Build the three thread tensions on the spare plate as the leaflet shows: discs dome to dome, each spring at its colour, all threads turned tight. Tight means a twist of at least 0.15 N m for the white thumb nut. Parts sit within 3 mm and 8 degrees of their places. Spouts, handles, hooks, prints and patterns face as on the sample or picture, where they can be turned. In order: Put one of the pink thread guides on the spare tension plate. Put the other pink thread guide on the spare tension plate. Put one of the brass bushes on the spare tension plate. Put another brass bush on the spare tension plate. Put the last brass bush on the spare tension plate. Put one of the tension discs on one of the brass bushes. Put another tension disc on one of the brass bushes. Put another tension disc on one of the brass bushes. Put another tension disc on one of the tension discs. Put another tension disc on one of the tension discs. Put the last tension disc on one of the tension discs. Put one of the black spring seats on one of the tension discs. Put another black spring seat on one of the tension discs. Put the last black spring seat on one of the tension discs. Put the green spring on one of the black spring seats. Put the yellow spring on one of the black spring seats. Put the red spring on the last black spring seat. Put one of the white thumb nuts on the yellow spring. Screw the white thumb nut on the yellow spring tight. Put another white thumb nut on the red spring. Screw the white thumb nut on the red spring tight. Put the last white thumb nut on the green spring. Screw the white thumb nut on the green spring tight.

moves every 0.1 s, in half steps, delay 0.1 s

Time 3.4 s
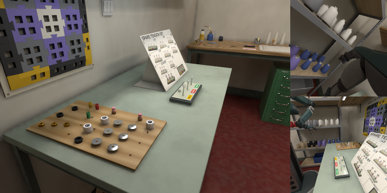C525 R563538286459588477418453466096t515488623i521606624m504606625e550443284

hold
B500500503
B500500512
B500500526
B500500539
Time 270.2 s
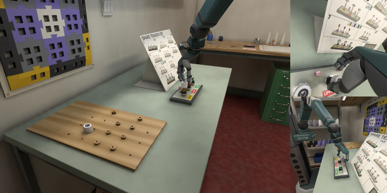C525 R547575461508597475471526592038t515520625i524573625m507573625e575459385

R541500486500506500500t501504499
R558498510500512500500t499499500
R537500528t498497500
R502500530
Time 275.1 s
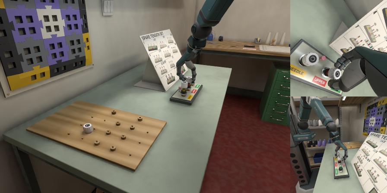C525 R552573460538592506427526563036t515521624i524573625m507573625e575455382

R499500497508480493500
hold
hold
Rt500505500i500495500m500496500
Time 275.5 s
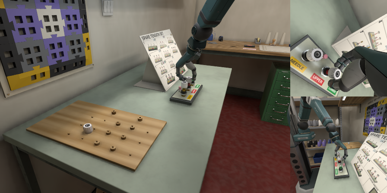C525 R552573460540591513422526557036t515521624i524573625m507573625e574454381

hold
Ri500495500m500496500
Rt500504500i500495500m500496500
Rt500499500i500495500m500496501
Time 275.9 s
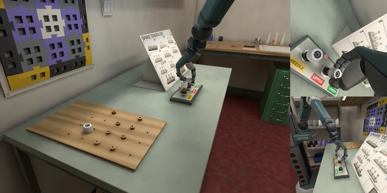C525 R552573460540591513422526557027t515526624i524567626m507568625e574454381

Ri500501500m500496501
Ri500501500m500495500
Rm500494500
Rt500501500i500498500m500499500
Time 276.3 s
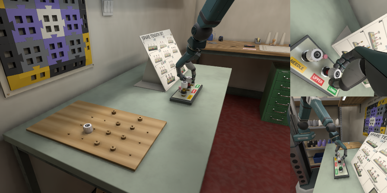C525 R552573460540591513422526557026t515524624i524568626m507563626e574454381

Rt500508499i499495499m500497498
Rt501512497i499493498m499495497
Rt501512497m499494497
Rt501513497i499493498m500494498
Rt501515496i499492498m500493497
hold
Rt502516496i499490498
Rm500493498
hold
R500500500499502502500t502518495i498490497m500492497
R502500501493514505500t503521493i498489496m499491496
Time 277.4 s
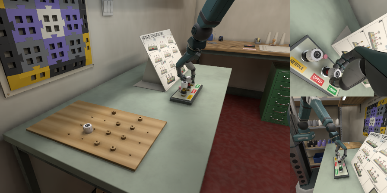C525 R552573460540591513422526557021t515527624i524565626m507561625e574454381

R504498502488526510500t503523492i498488496m499490495
R503498504487532511500
R503498504487534511500m500490496
R504498505487536511500t505523493
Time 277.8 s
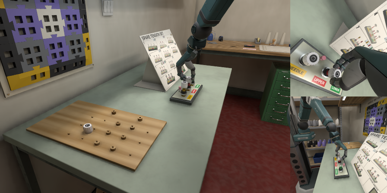C525 R551573460535594499432526569021t513527624i524564625m506562625e575456383

R505500503489536512500
R505500503491538513500
R506500501491538513500t507524492i498491497
R506500501492536511500
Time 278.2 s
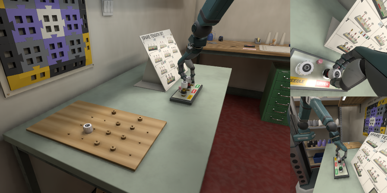C525 R552573460524596485449525583021t512527624i524563625m506562625e576456384

R506502501494536512500
R507502499494538512500
R507502499494538512500t509524492
R507502499494538512500
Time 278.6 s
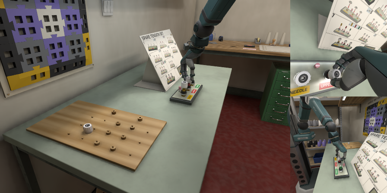C525 R552573460510597477470525592020t511527624i524563625m506563625e577456384

R505502498495538513500
R506502497495538513500t511524492m499487495
R506502497497538514500
R505504496497536514500
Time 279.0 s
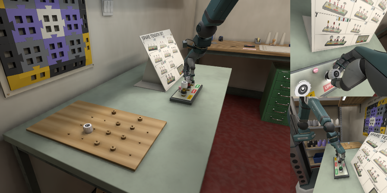C525 R552573460494596474492525596020t510528624i524562625m507563626e578456384

R505504496499536515500t513523492
R505504496499538515500
R505504496501538516500t514523492
R503504495501536516500
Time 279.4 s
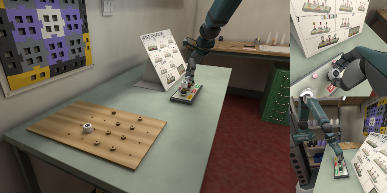C525 R553573460477595479514525596019t510529623i524562625m507564626e579454383

R503504495502536517500
R503506495504536518500t515522492i498491497m499485493
R501506494504532518500t512517495i498493498m499488495
R500504496501520512500t504506499i499498499m499496499
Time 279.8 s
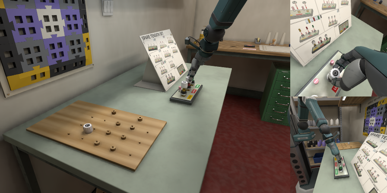C525 R553573460461591490534524591019t510529623i524562625m507565626e580453381

Rt500498500i500501500m500501500
R498504499499504502500t500496500i500503500m500503500
R498504499t501494500i500504500m500505500
Rt504492501i500508500m500508500
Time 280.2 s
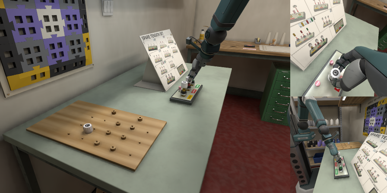C525 R553574460457590493538525589025t509527623i524565625m507567626e580453381

Rt504495501i499509500
Rt504498501i499504500m500503499
Rm500500499
Ri500499500
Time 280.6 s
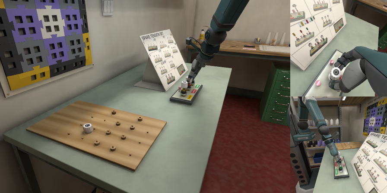C525 R553574460457590493539525589037t514521624i523573625m507573625e580453381

Rt501500500m500499500
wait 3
R500500500498498499500
R499498502496486491500
R496498503495472484500
R495498504494466481500
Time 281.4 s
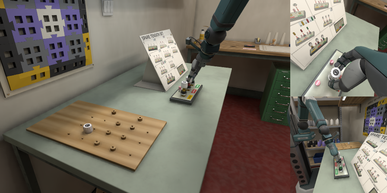C525 R553574460461591489534526591036t515521624i524573625m507572625e580453382

R495500504494466481500
R496500503496464482500
R495500502498464483500
R495498502499464484500
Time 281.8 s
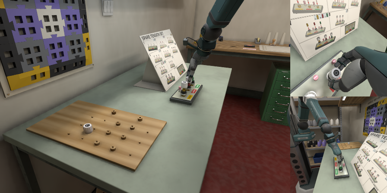C525 R553574460478595477513526596036t515521624i524573625m507572625e579455383

R495498502499464484500
R495498502499464484500
R495500502501464485500
R496500500503462486500
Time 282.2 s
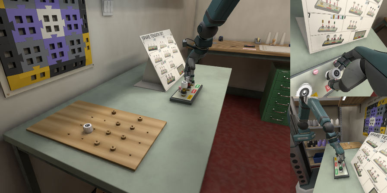C525 R552573460495596473490526596036t515521624i524573625m507572625e578456384

R496500500503462486500
R495500497503464486500
R495500497505464487500
R496498500505464487500
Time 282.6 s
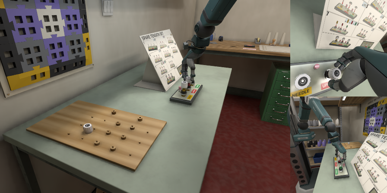C525 R552574460512596477467526591036t515521624i524573625m507572625e577457384

R496498498506464488500
R496500498506462488500
R495500497508464489500
R496500498505478494500
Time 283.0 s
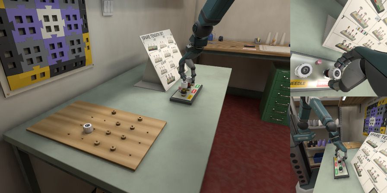C525 R552573460527595487446526580036t515521624i524573625m507572625e576456383

hold
hold
R500500500500500500500
Rt500505500i500496500m500495500
hold
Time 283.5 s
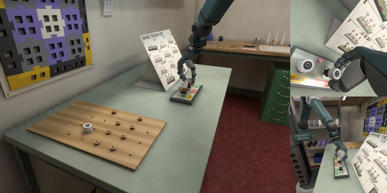C525 R552573460529595490441526577036t515521624i524572625m507572625e575456383

Ri500496500m500495500
Rt500504500i500496500m500495500
Rt500504500i500496500m500495500
Rt500499500i500496500m500495500
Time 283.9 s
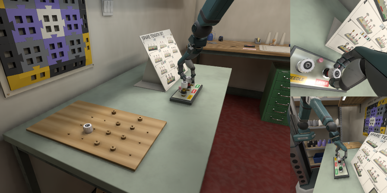C525 R552573460529595490441526577025t515526624i524567625m507565625e575456383

Ri500501500m500495500
Rt501506499i500498500m500499500
Rt502516496i499494498m499496497
Rt502519495i499492498m499494497
hold
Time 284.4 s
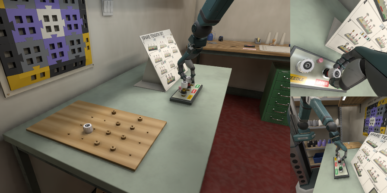C525 R552573460529595490441526577021t515528624i524566625m506563625e575456383

R500500500i499492498m500493497
Rt502517495m500492497
Rt502518495
hold
Rt502519495
R500500500497502501500i499491498
R502500501495512504500t502519494m500491496
R504500502494522508500t502521493i498490497
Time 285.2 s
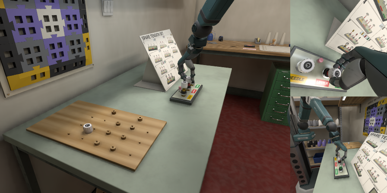C525 R552573460528595488444526579021t515528624i524565625m506563625e576456383

R504500502493528510500t502522493m499490496
R504502502494528511500t503523492m499489495
R504502502494528511500i498490497
R506500501494530511500t506523492
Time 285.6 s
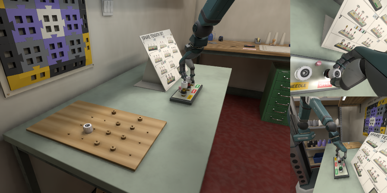C525 R552573460518596480459525587021t511528624i524564625m506564625e576456384

R506502501494530511500
R506502501495528509500
R504502500497518505500t509523492m499487495
hold
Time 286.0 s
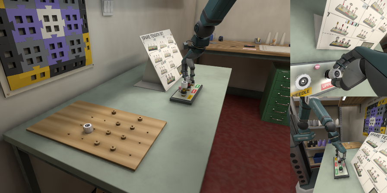C525 R552573460507597476473525593020t510529624i523564625m506564625e577456384

hold
R504502500498512504500t511523493
R506502501496524507500
R507502499496530512500
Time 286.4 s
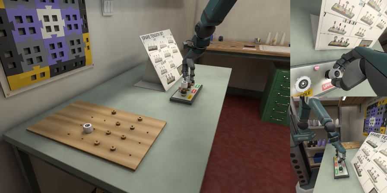C525 R552573460502597475480525595020t509529624i523563625m506564625e577456384

R507502499496530512500t513523492
R507502499496530512500
R505502498499530511500
R505502498499530511500t515522493
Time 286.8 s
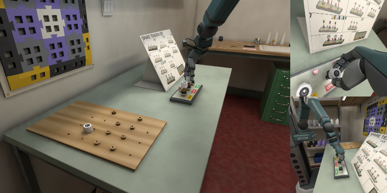C525 R552573460489596475498525597019t509530623i524563625m506564625e578455383

R505502498499528511500
R503502499499518506500
hold
Rt516522493i498491497
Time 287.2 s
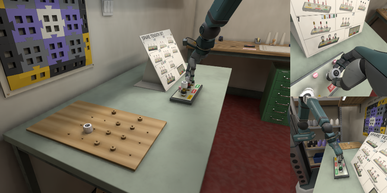C525 R553573460481595477509525596019t509530623i524564625m506564625e579455383

hold
R501502498499504502500t517522493
R501502498501516507500
R504504497501526512500
R504504497502532514500
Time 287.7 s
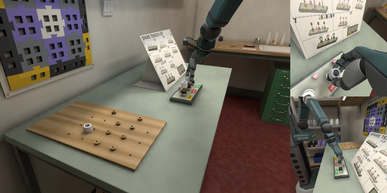C525 R553573460475595480517525595019t509530623i524564625m506564625e579454383

R502504496502532517500t517522492i497490496m500486494
R502504496504532518500
R499504497505530516500
R498504499502520510500
